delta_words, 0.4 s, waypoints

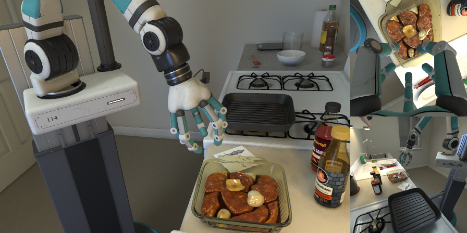R 38 351 566, 31 94 -15, 2 -16 -99, 64, tips 0 -42 147, 37 -12 147, 23 31 147, -23 31 147, -36 -12 147. Camera 1440, -4 45 89, 100 10 0

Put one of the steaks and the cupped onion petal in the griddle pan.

R right 65 down 107 tipaway 2 tipleft 10 close 5t500505500i499500499m500500499r500499500l501500499
